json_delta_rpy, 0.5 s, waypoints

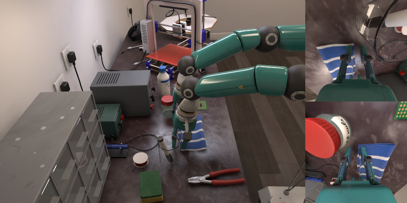R 706 -106 21, 16 1 -99, -99 -1 -16, 24. L 702 49 22, 20 1 -98, 98 1 20, 24. Camera 680 737 680, 12 -82 -56, -99 -9 -9

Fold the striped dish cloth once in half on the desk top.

{"right": {"position": {"x": -7.4, "y": -0.1, "z": 24.0}, "rotation": {"roll": 0.6, "pitch": 0.5, "yaw": 0.0}}, "left": {"position": {"x": -10.2, "y": 3.4, "z": 40.2}}}
